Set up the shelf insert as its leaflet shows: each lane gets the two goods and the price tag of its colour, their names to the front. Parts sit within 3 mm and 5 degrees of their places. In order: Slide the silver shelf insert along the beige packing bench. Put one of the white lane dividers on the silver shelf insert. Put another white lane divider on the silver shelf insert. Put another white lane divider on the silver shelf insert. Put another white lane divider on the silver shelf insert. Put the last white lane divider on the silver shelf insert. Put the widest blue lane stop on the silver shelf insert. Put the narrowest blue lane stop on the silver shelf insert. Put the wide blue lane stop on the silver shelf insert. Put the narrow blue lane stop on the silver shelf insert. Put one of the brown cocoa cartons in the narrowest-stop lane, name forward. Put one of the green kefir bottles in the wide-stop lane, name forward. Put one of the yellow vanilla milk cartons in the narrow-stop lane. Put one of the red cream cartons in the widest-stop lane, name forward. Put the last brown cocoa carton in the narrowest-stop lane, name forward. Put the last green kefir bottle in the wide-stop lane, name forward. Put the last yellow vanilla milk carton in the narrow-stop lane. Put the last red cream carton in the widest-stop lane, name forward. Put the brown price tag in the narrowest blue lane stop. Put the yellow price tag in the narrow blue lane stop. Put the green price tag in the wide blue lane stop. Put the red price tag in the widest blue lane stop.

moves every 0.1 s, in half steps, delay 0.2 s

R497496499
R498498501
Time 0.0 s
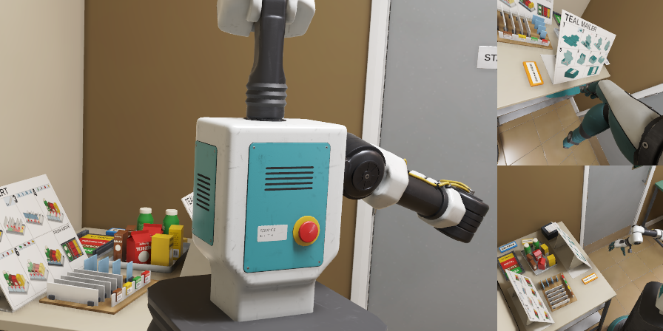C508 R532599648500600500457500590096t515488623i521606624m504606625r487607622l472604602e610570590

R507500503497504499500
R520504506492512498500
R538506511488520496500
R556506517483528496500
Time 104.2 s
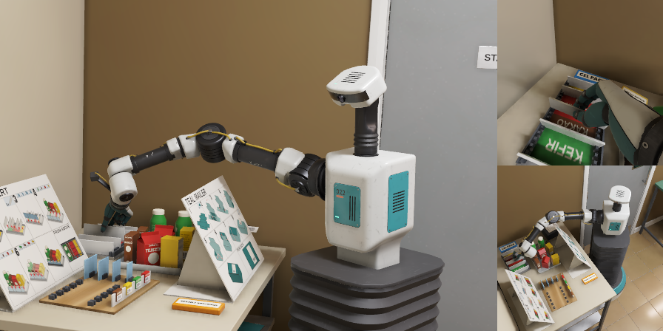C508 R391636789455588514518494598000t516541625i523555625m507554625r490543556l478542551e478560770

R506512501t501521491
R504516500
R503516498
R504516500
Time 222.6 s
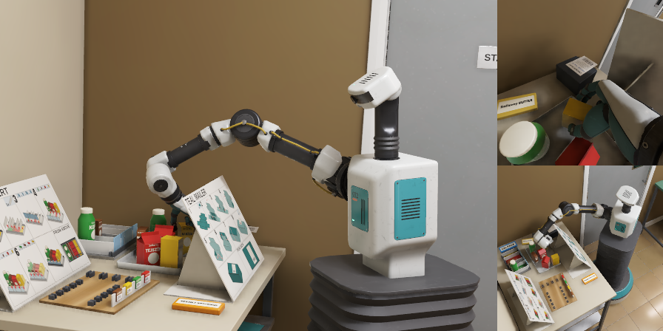C508 R457630780489591539596500529054t515512624i524582626m506581625r490540565l479540559e504546758

Rt500504500i500495500m500495500l500500501
R502496499501500502500t500505500
Ri500495500
Rt500504500i500494500m500495500
Rt500504500i500494500m500495500
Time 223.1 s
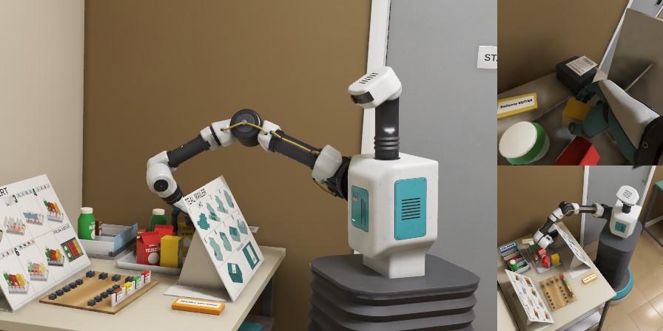C508 R457630780488591539596500529045t515516625i524577626m506577626r490540566l478539560e504546758

Rt500504500i500494500m500495500
Rt500501500i500499500m500499500
Rt500507499i499497499m500497499r500500499l501500499
Rt501514497i499494498m500494498r500500497l501500497
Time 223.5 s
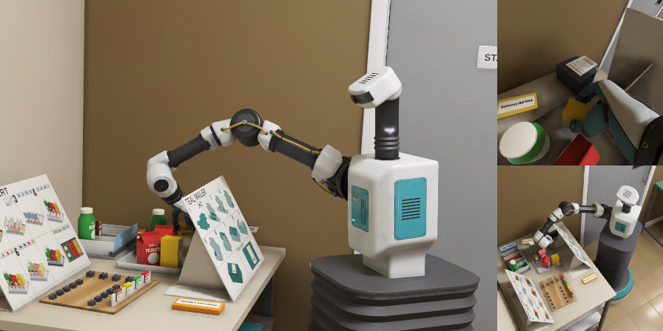C508 R457630780488591539596500529037t515519625i524572626m506572626r490540566l478539560e504546758

Rt501518496i499491498m500492497
Rr500500497l501500497
Rt501517496i499490498m499491497r500500497l501500497
Rr500500497
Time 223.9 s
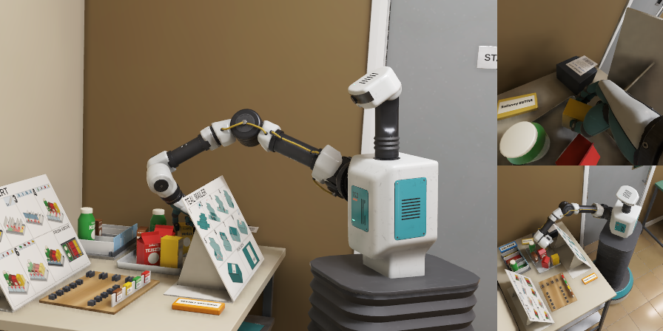C508 R457630780488591539596500529035t515521624i524571625m507571625r490540564l479539557e504546759

Rr500500497l500500498
hold
R504492500r500501497l500500498
R504476502500498500500
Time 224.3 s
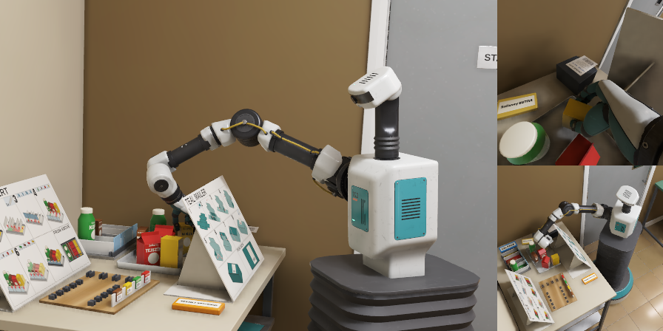C508 R457630780488591539596500529034t515522624i524570625m506571625r490540560l479539554e504546759

R504456510
R500438526500494500500t502517496r499501498l500501499
R495430541499488498500
R490424551499486498500
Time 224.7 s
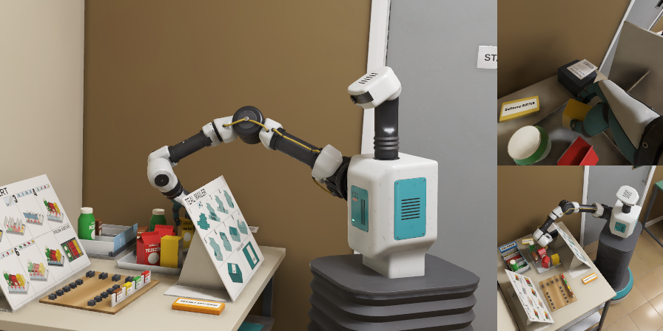C508 R457623783487591539595500531034t515522624i524570625m506571625r490541557l479540552e507543761

R487424558500484500500r500502499l500501499
R485424562501484502500
R485426562501484502500
R484424560501484502500
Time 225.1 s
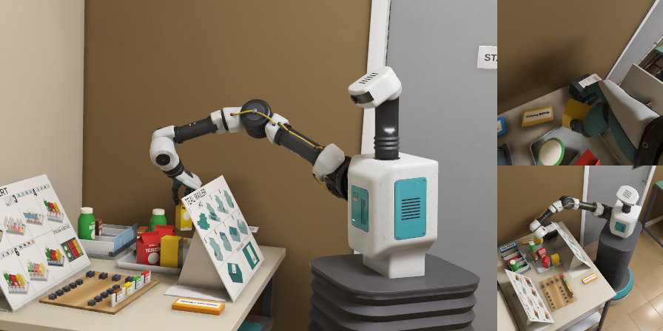C508 R454610793484592537591500541034t515522624i524570625m506571625r490542556l478541551e511540765

R487424561503484501500
R488426560504484502500
R489430557502486503500
R490436551502486503500
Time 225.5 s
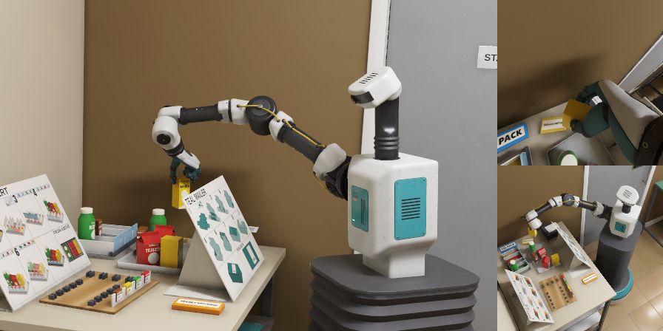C508 R450595807479591535586500551034t515522624i524570625m506571625r490543556l478541551e515537769

R493446540502488503500
R498466523
hold
hold
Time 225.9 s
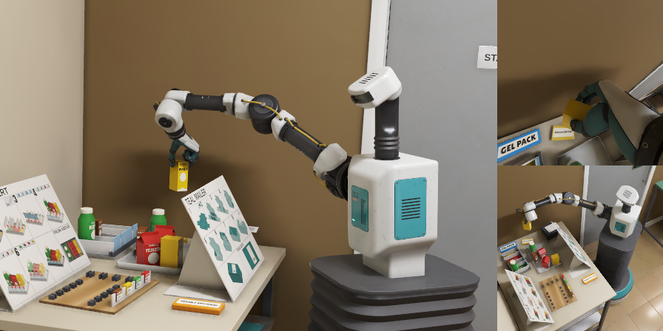C508 R447584817474591533581502559034t515522624i524570625m506571625r490543556l478541551e517536770

hold
hold
B500500501
B498496507
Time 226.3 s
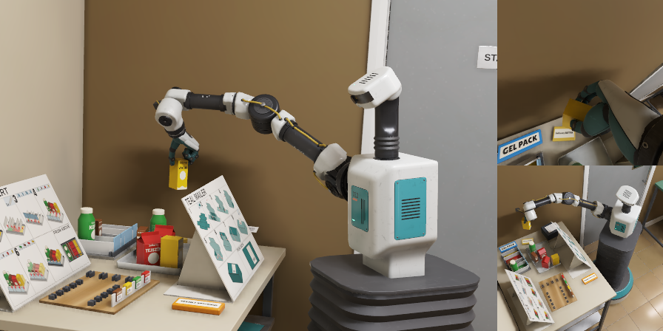C508 R447583817474591534581501559034t515522624i524570625m506571625r490543556l478541551e517536770

B496489519
B493482534
R503500505500500500500 B490475546
B488470555
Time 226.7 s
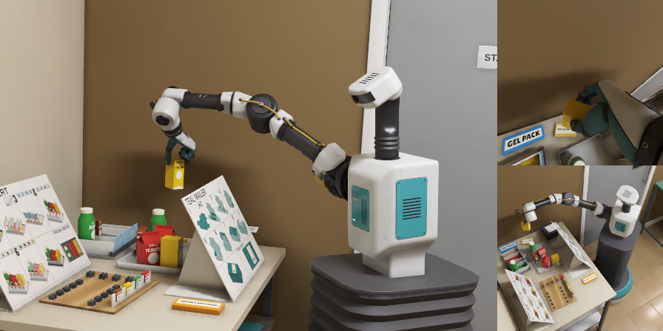C508 R440583813472590532578502563034t515522624i524570625m506571625r490543556l478541551e512536770

B487466562
B487463567
B487463568
R502494496 B487464567
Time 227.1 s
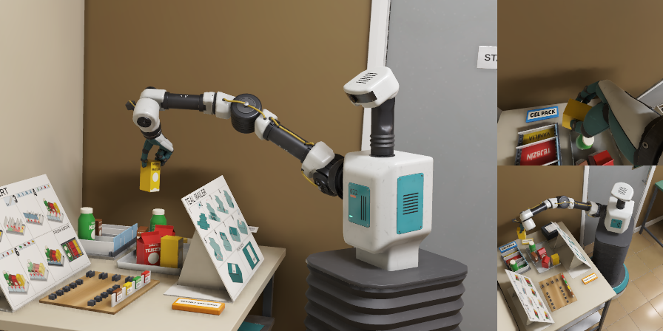C508 R422583801467590527567502575034t515522624i524570625m506571625r490543556l478541551e502536769

B488467561
B490472552
B492478542
B493484531
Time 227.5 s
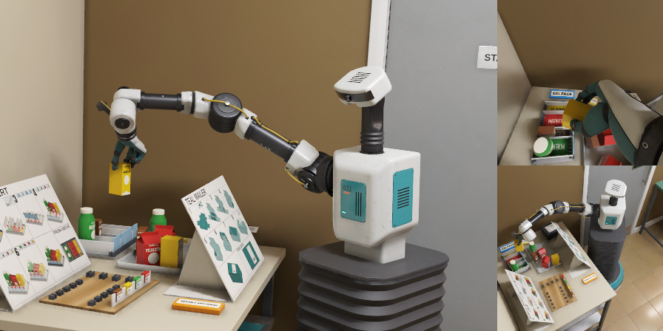C508 R402584780463590521551501586034t515522624i524570625m506571625r490543556l478541551e486536765

B496492516
hold
hold
hold
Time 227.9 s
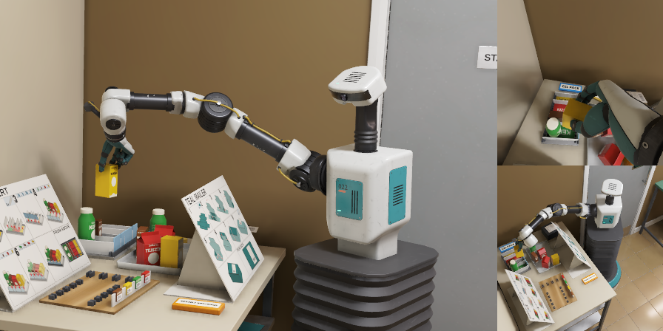C508 R396583771461590518544501590034t515522624i524570625m506571625r490543556l478541551e480536761

hold
hold
hold
hold
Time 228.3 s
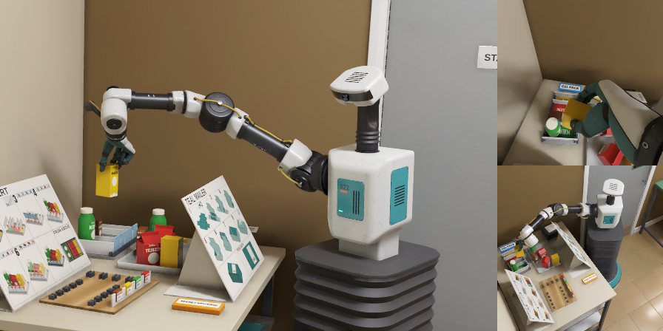C508 R396583771461590518544501590034t515522624i524570625m506571625r490543556l478541551e480536762

hold
R500510522500496500500
R491528549501492497500
R486542571502490496500
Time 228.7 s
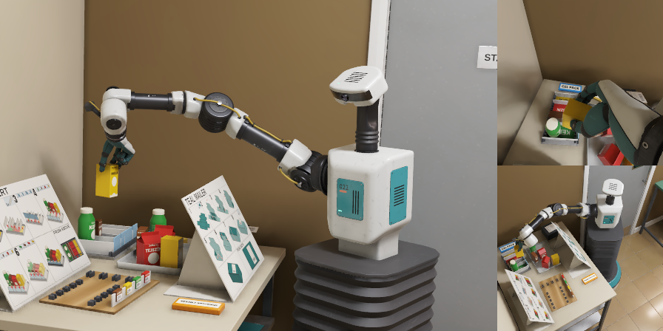C508 R396583771461590518544501590034t515522624i524570625m506571625r490543556l478541551e480536762

R485546576503488498500
R485548576503486498500
R487550577505484497500
R489550576508484497500
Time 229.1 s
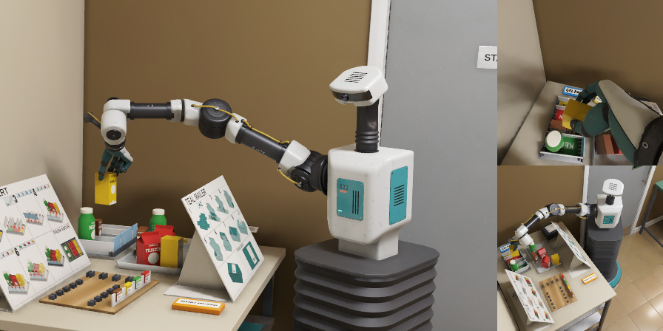C508 R392594786462591516537499593034t515522624i524570625m506571625r490543556l478541551e479541769

R490552573511486498500
R493550566515486498500
R496546557519486497500
R498538542518488495500
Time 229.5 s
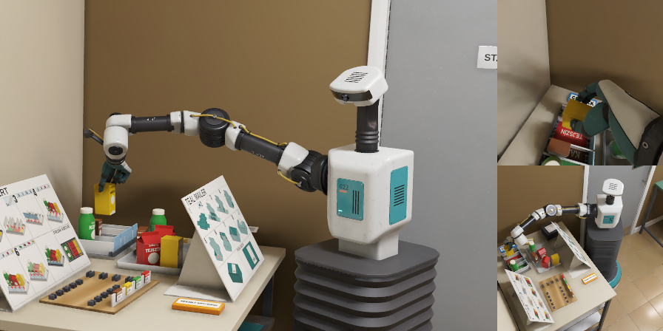C508 R387607803463591518525491596034t515522624i524570625m506571625r490543556l478541551e478551779

R501530528517492496500
R504514514
hold
hold
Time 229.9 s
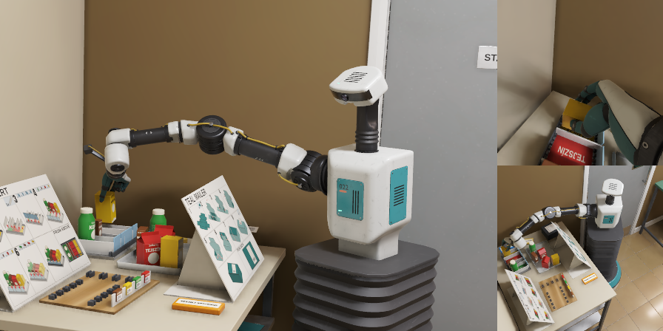C508 R386614810463589526518480596034t515522624i524570625m506571625r490543556l478541551e477555779

R507494500500500500500
hold
R506500501
R506510501501500502500
R506516501499500503500
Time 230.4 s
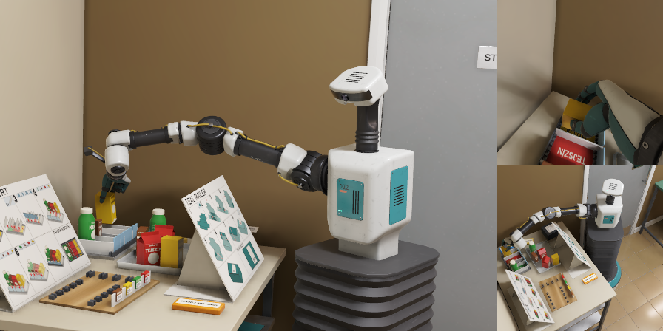C508 R386615811463589526518480596034t515522624i524570625m506571625r490543556l478541551e477555779

R505514497
R505508497
R506504498
R507502500498500501500
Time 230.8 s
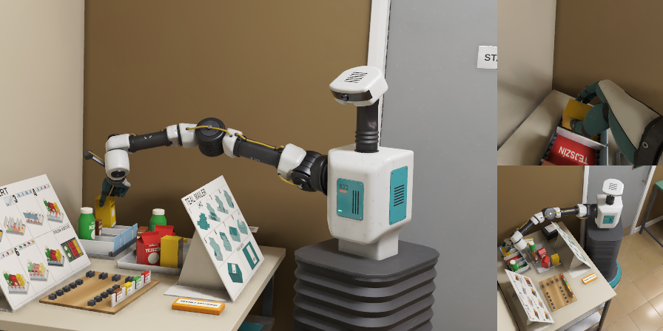C508 R386618811462589526518480596034t515522624i524570625m506571625r490543556l478541551e476557779

R508500502494500502500
R510504508491500501500
R509512513488500503500
R510516515483500504500
